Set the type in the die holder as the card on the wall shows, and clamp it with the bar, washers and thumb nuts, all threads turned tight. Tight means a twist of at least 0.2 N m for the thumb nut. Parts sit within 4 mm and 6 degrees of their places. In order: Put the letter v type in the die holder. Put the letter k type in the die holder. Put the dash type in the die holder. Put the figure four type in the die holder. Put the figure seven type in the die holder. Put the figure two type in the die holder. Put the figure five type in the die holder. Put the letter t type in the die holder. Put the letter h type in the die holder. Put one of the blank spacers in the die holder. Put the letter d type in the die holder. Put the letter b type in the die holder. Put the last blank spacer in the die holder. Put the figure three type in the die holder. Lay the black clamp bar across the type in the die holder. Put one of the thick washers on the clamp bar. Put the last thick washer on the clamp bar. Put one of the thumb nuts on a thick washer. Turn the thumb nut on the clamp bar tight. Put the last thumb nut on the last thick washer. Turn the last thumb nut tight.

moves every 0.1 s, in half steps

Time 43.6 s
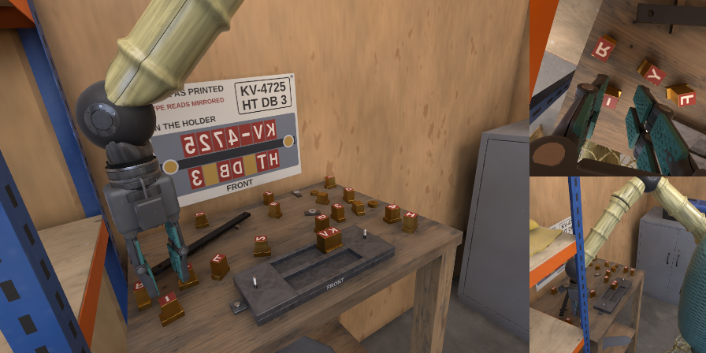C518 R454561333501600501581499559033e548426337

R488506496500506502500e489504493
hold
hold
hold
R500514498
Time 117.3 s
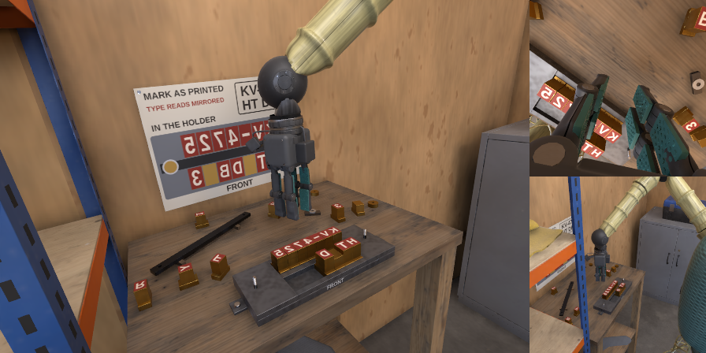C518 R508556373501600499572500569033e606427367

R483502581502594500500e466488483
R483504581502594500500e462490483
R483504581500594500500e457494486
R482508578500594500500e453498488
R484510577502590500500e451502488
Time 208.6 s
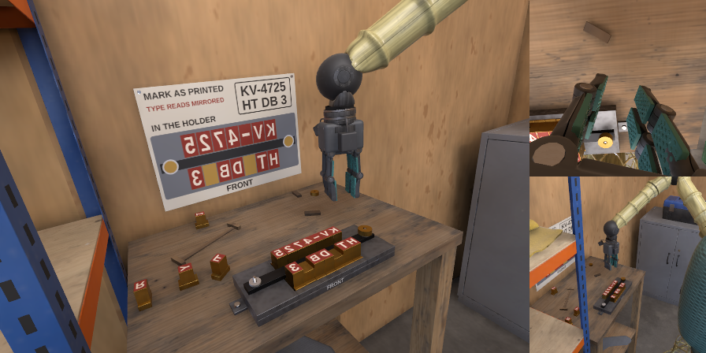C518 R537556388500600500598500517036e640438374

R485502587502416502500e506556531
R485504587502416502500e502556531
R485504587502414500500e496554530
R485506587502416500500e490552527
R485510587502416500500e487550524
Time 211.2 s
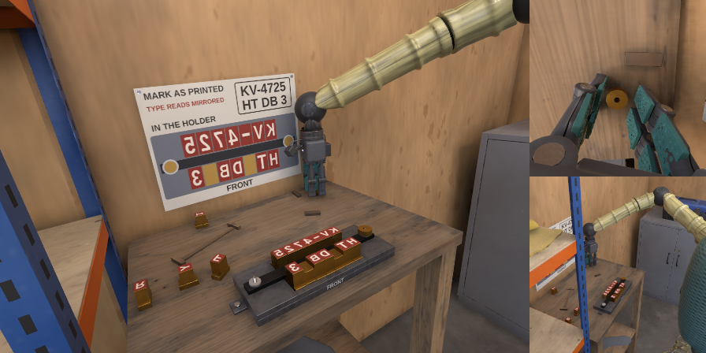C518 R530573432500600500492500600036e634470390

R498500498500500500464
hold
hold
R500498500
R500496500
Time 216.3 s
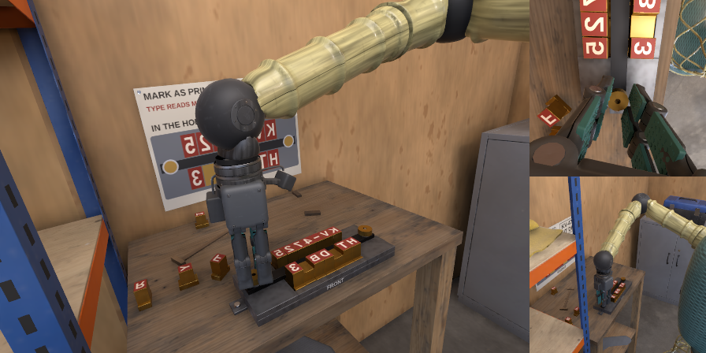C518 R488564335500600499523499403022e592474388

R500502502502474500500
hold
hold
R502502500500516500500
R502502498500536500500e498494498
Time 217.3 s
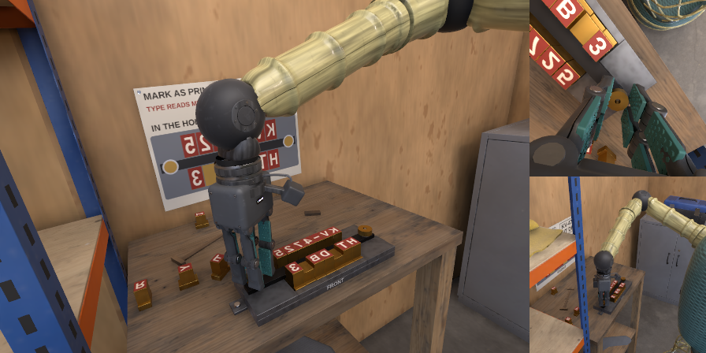C518 R488564335499600500442499419022e591470387

R502502498498606498500e493474489
R502502498500604498500e493472489
R502502498500604498500
R502502498498604498500e492470487
R502502498498606498500e492474487
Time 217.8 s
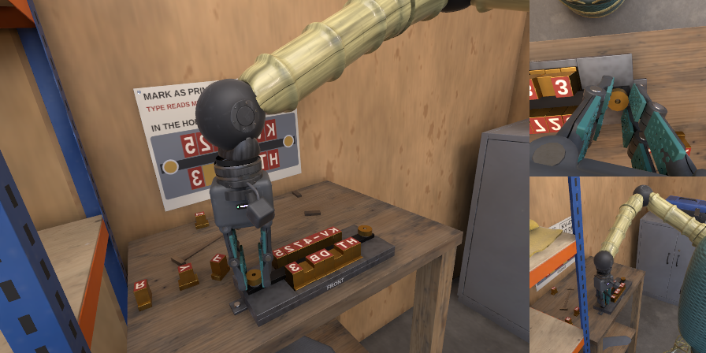C518 R488565335499600500400499501022e590462384

R502502498498606498500e492470485
R502502498500604498500e490466483
R502502498500606498500
R500502498498608498500e486464480
R500502498498610498500e487464478
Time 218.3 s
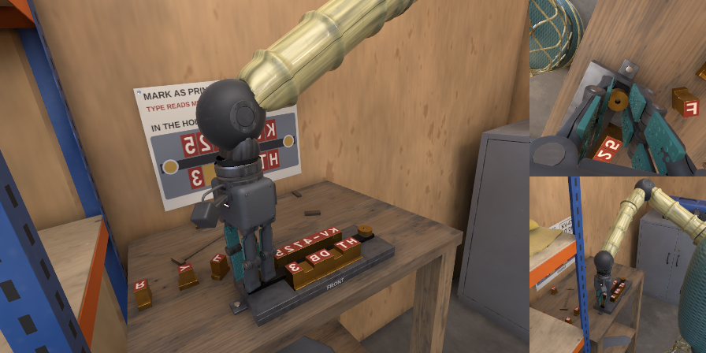C518 R488565335499600500446499584022e587452379

R500502498498608498500e485462476
R500502498498608498500e485460474
R500502498498608498500e484458470
R500502498498608498500e480454465
R500502498498608498500e479454463
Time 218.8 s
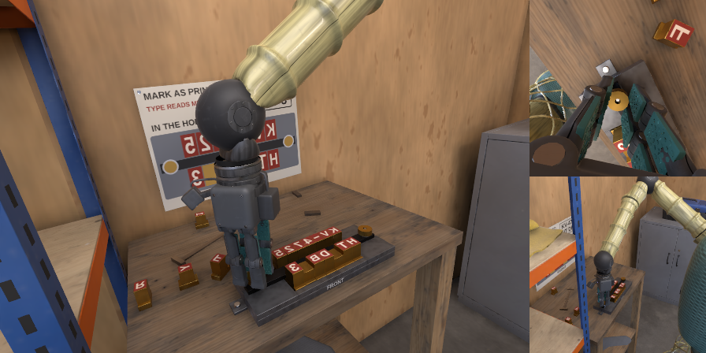C518 R488565335499600500543500590022e583441371

R501502496498608498500e477452459
R501502496500606498500e476452454
R501502496500606498500
R501502496498606498500e471450446
R501502496498600498500e471456448
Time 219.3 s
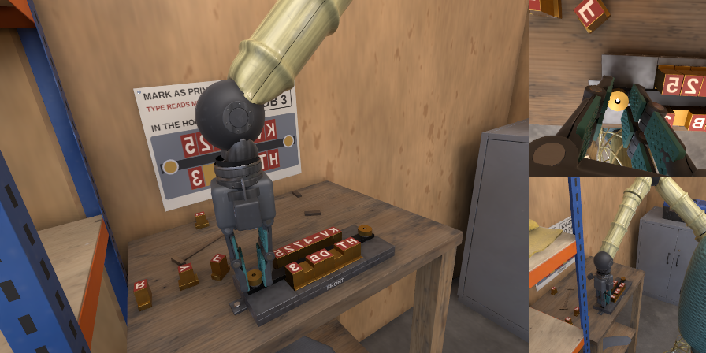C518 R488565335499600500599501512022e576427358

R501502496500582498500
R501502496500556498500e480476465
R501502496500526498500
hold
hold
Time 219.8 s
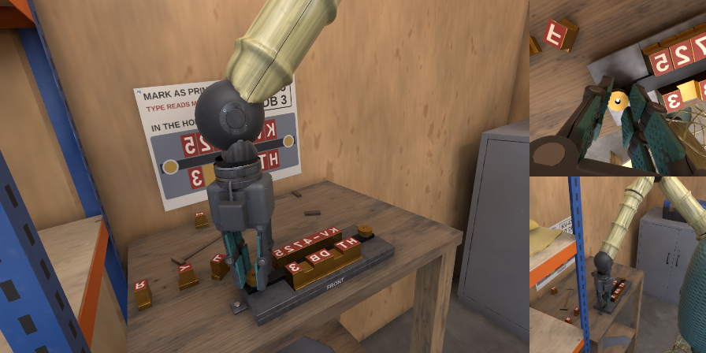C518 R488565335500600500597500477022e572421350

R501500496498482500510
R501502496498462500509
R500500500500432500500e520534545
R500500500500406500500
R500500502500396500500e530552560
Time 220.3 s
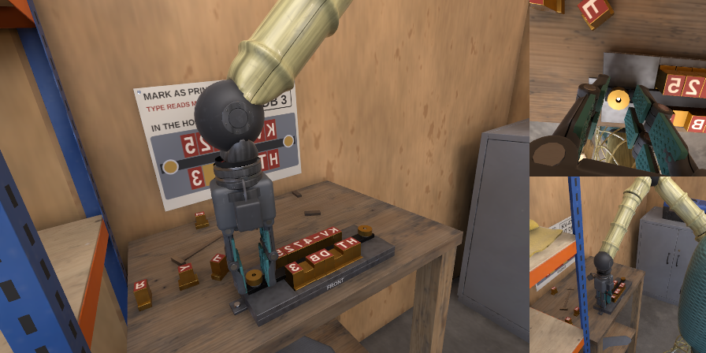C518 R489565334500600500594500535031e576428359

R500500500500394502500
R500500500500394502500e526552550
R500500500502394500500e522552545
R500500500502394500500
R500500500500394500500e519548537
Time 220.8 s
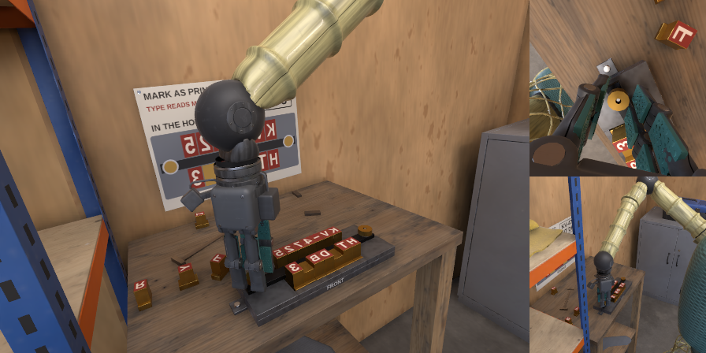C518 R488565335500600500521500598031e583441372

R500500498500394500500
R500500500500392502500e516546530
R500500500500394502500e514546528
R500500500500394500500e513544526
R500500500502394500500
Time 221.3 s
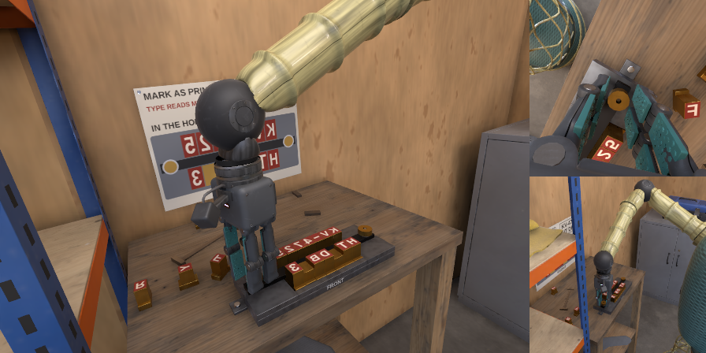C518 R489565335500600500428500570031e587454380

R500502498500392500500e510536519
R500500498500396500500e508540519
R500500502500398502500
R500500502500398502500e506530513
R500500498500400500500e506532515
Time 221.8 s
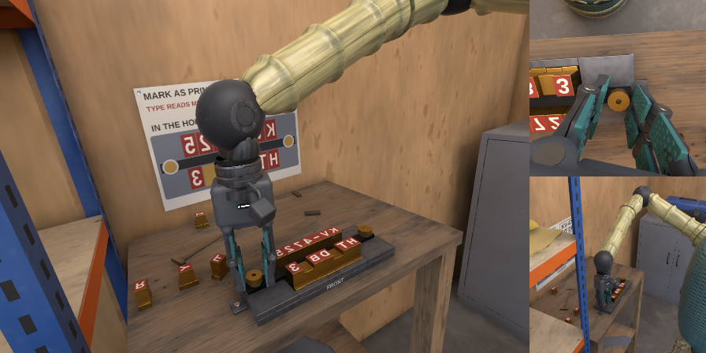C518 R489565335500600500402500479031e590463384

R500500498500398500500e504532513
R500500500500398502500
R500500500500398502500e509526511
R500500500502398500500e505528511
R498500500502400500500
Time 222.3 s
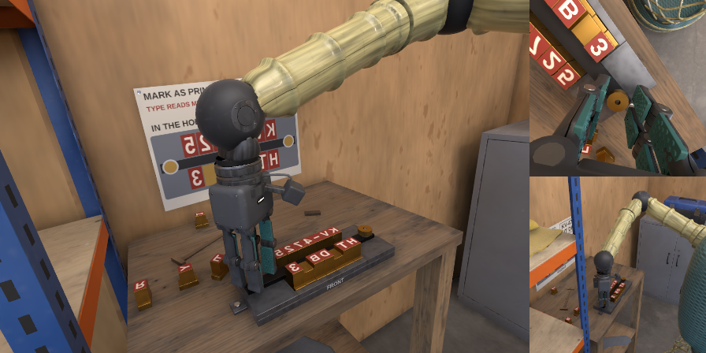C518 R489565335500600500461500408031e591471387

R500502500500398500500e505524509
R500500498500408502500
R500500500500424502500e505520507
R500500500500448500500
R500500500500478500500
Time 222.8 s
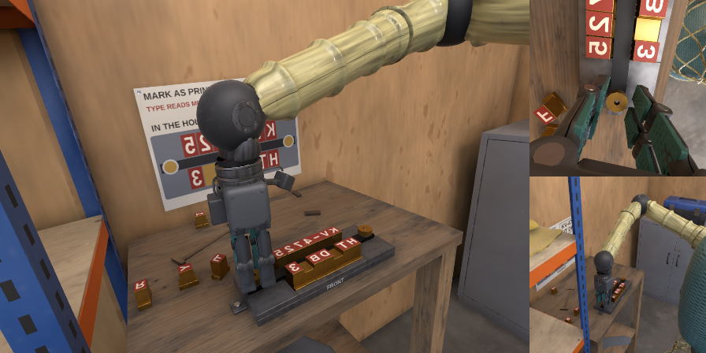C518 R489565335500600500528500404031e592476389

R498498500500494500500
hold
hold
R500500500500516500469
R500500500500536500500e498494498
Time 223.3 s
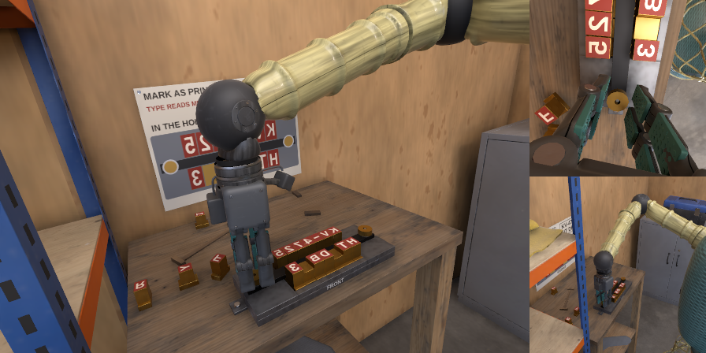C518 R488565335500600500521500402025e592475389

R498500498500566500500e495490495
R500502498500592498500e495482493
R500502498500602498500e495478493
R500502498500604500500
R500502498500604500500e495476491
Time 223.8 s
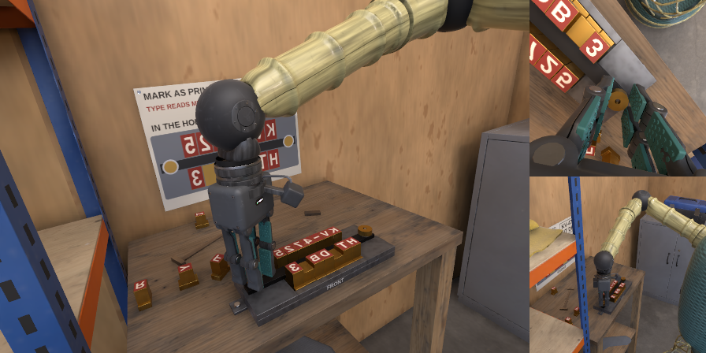C518 R488565335499600500438500422022e591469387

R500500500498604498500
R500500500498604500500e495476489
R500500498500604500500e493474489
R500500498500606498500e493472489
R500500500500604498500
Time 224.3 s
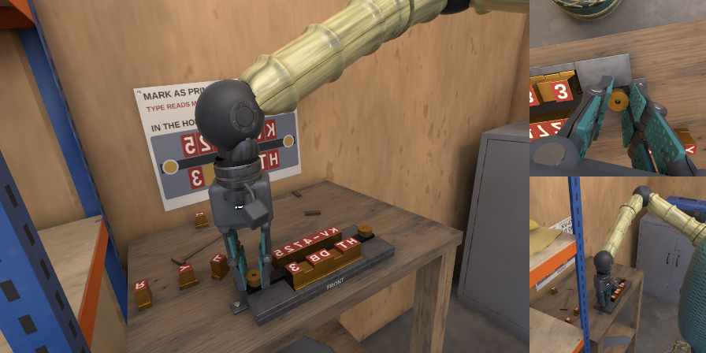C518 R488565335500600500400500508022e589462384

R500500498500604498500e492468485
R500500498500606498500
R500500498498604500500e490468483
R500500498498604498500e490468483
R500500498498604498500e489466478
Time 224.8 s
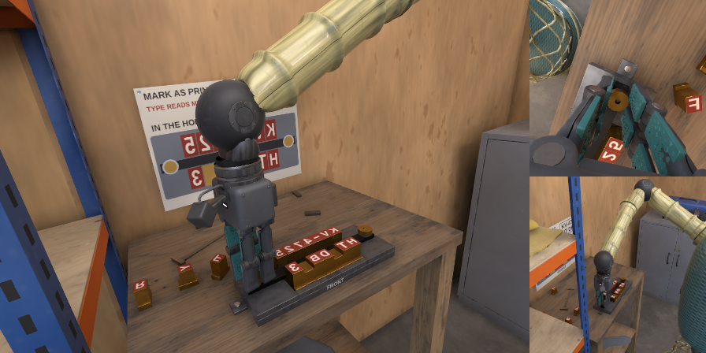C518 R488565335499600500452500588022e587453379

R500500498500604498500e487462476
R500500498500604498500
R500500498498606498500e484456470
R500500498498608498500e482458467
R500500498498610498500e481454463
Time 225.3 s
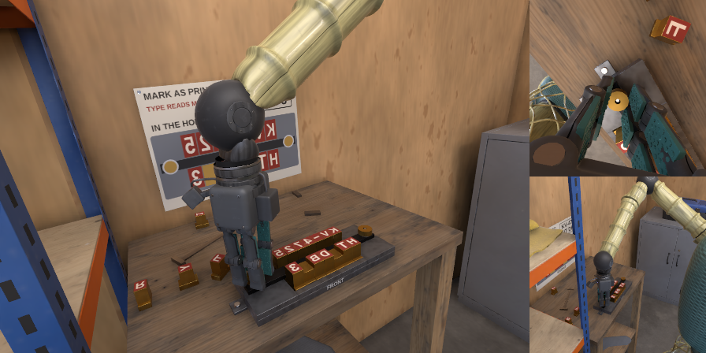C518 R488565335500600500548500587022e583441371

R500500498500610498500e477452459
R501500496500610498500
R501500496500610498500e472448450
R501500496500610498500
R501500496498604498500e469452442
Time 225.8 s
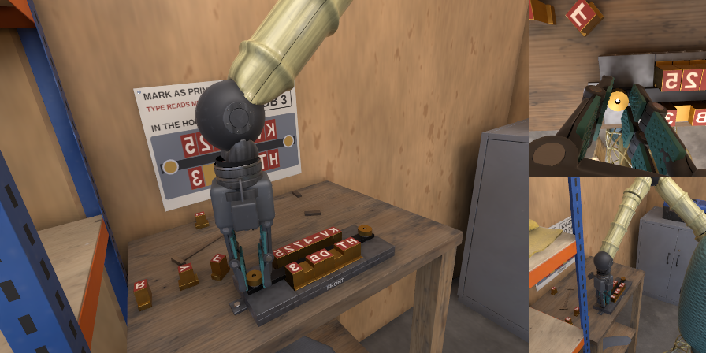C518 R488565335499600500600501503022e576427358

R501500496500586498500e474462450
R501500496500562498500
R501500496500532498500
hold
hold
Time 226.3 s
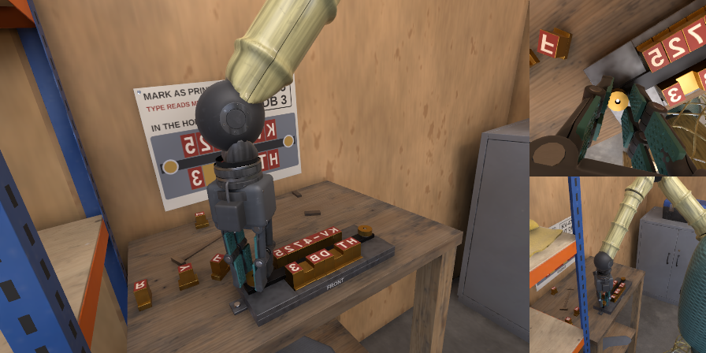C518 R488565335500600500594501465022e572421350

R501500496498484500510
R501500496498464500509
R500500498500432500500e522536547
R498500500500404500500
R500502502500390500500e530558564
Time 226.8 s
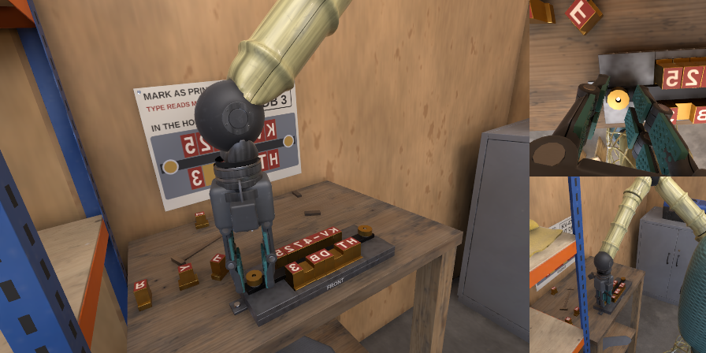C518 R488565335500600500598500522031e576427358

R500500500500388500500
R500498498500390500500e528556552
R498500500500390502500
R500502500500390502500e521552543
R500500500500390500500e519550539
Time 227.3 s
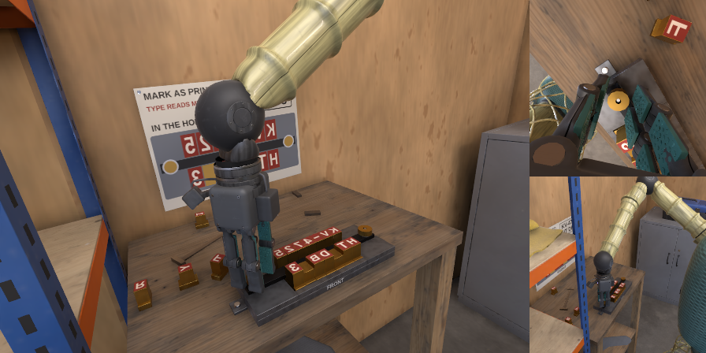C518 R488565335500600500530500595031e583442372

R500500498502392500500e516548534
R500500500502394502500
R500500500500394502500e513538524
R500500500500396500500e511544524
R500500500500396500500
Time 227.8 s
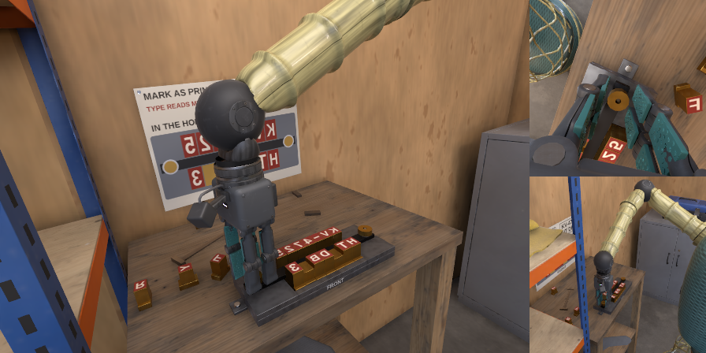C518 R488565335500600500436500577031e587454380

R500500500500396500500e508536519
R500500500500394502500e510538519
R500500500500394502500e510536517
R500502500502396500500e506532515
R498500498502396500500
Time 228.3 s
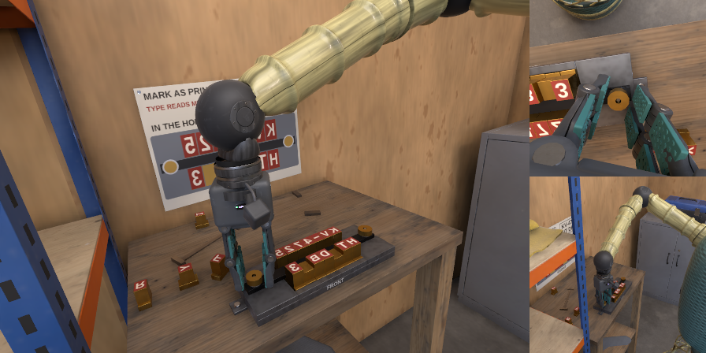C518 R488565335500600500401500488031e590463384

R498500498500396500500e506530513
R500498500500396502500
R502500500500394502500e509530511
R500500500500394500500e505530511
R498500500500396500500
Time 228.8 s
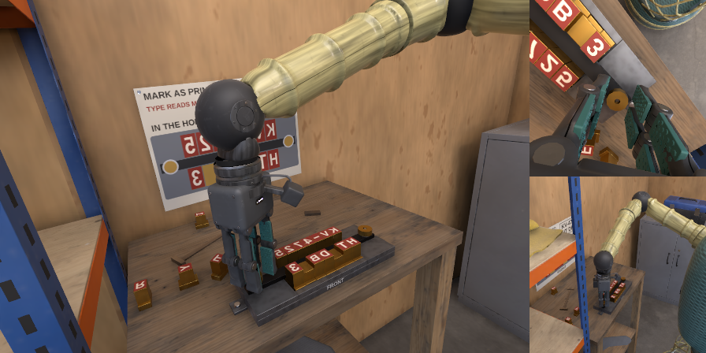C518 R488565335500600499457500410031e591471387

R500502500502398500500e505522509
R500500498502402502500
R500500498500416500500e503520506
R500500500500436500500
R500500500500464500500
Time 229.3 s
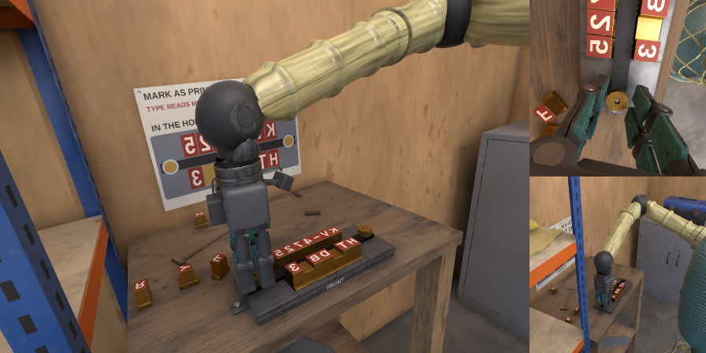C518 R488565335500600500530500405031e592476389

R500498500
hold
hold
R498500500500516500469e498500500
R498500500500536500500
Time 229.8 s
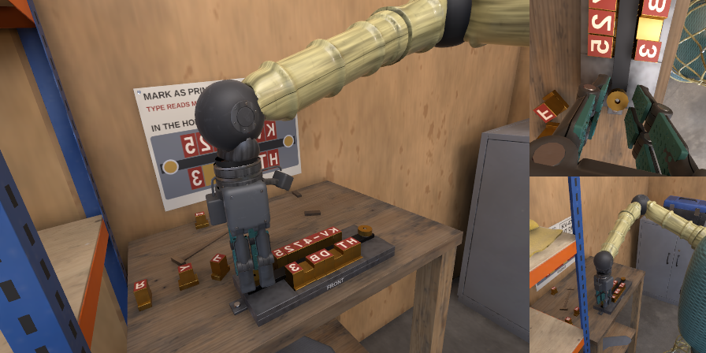C518 R488565335500600500524500403027e592476389

R498500500500566500500e498490498
R500500500500590500500
R500500500500602500500e497480494
R500500500500604498500
R500500500498606500500e495478491
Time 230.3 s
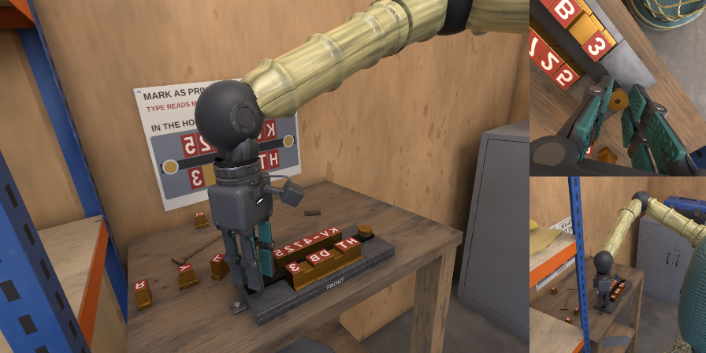C518 R488565335500600500441500419022e591471387

R500500500498606500500e497478492
R500500500500604500500e495474489
R500500500500604498500e493474489
R500500500500604498500
R500500500500606498500e492470487
